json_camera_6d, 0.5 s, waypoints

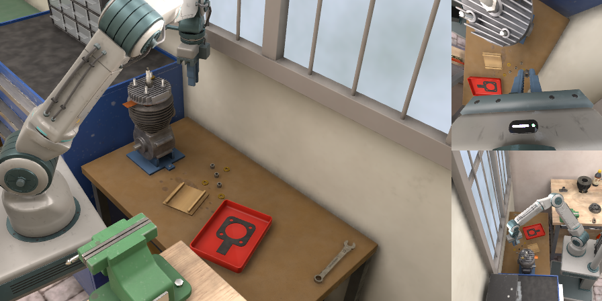R -91 -199 1336, -2 78 62, 31 -58 75, 12. Base. Camera 943, 2 -79 -61
{"arm": {"position": [-0.091, -0.199, 1.336], "rotation": [-0.949, -0.214, 0.231, 0.313, -0.585, 0.748], "gripper": 0.012}, "base": [0.000, 0.000, 0.000]}

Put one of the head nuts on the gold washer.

{"arm": {"position": [-0.162, -0.243, 1.328], "rotation": [-0.923, 0.218, -0.317, -0.384, -0.578, 0.720], "gripper": 0.000}, "base": [0.000, 0.000, 0.000]}
